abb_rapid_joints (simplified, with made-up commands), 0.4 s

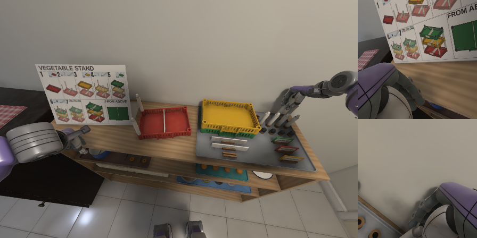R joints 67 73 -59 62 87 -45 -7, 505 -571 115, 0 0 -100, 99 -13 0, 12, tips 15 30 125, 24 57 126, 6 57 125, -10 41 65. L joints 52 84 -64 135 31 -81 101, 350 352 99, 0 0 -100, -76 -65 0, 27, tips 15 -26 124, 24 -68 125, 6 -67 125, -10 -41 66. Torso joints 517. Base. Head -4 50. Camera 107 -6 528, 64 -5 -76, -7 -100 0
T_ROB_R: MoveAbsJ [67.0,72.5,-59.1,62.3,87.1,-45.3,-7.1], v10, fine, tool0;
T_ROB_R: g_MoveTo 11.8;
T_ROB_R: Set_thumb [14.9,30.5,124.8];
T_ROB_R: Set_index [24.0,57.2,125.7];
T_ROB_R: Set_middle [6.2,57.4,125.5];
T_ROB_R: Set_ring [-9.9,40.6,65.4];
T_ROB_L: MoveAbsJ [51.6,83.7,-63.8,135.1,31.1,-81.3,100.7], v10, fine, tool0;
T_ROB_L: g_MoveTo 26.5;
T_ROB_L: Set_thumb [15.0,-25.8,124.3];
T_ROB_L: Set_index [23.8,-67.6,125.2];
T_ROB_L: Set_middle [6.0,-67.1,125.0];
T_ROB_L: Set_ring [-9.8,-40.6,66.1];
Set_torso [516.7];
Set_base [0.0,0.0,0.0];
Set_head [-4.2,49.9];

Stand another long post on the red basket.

T_ROB_R: MoveAbsJ [68.8,73.6,-58.3,63.8,86.1,-48.1,-6.1], v60, fine, tool0;
T_ROB_R: g_MoveTo 0.0;
T_ROB_R: Set_thumb [16.2,49.3,118.9];
T_ROB_R: Set_index [22.2,50.1,122.5];
T_ROB_R: Set_middle [6.0,50.4,121.9];
T_ROB_R: Set_ring [-9.9,40.7,60.3];
T_ROB_L: g_MoveTo 27.1;
T_ROB_L: Set_thumb [14.7,-25.1,124.3];
T_ROB_L: Set_index [23.8,-67.4,125.6];
T_ROB_L: Set_middle [6.0,-66.9,124.9];
T_ROB_L: Set_ring [-9.9,-40.0,66.2];
Set_base [0.1,0.0,0.0];
Set_head [-4.1,49.8];
